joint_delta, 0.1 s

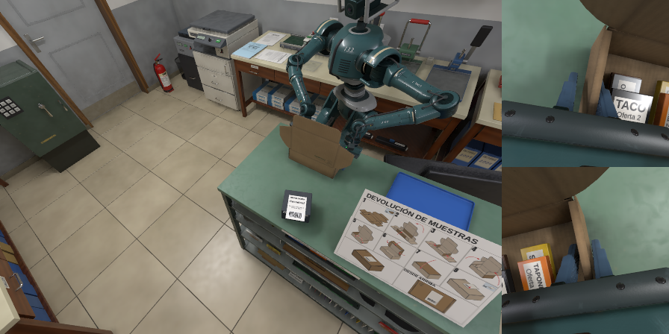R joints 83 -22 -110 58 68 -56 61, 483 229 891, 41 24 -88, 51 -86 0, 21. L joints 85 96 -116 129 40 -58 82, 349 441 890, 41 23 -88, 51 -86 1, 24. Torso joints 432. Base. Camera 936 984 1786, -16 -62 -76, -93 36 -10

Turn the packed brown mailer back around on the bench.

R500500500500500500500497 L500500500500500501500494 B500500500
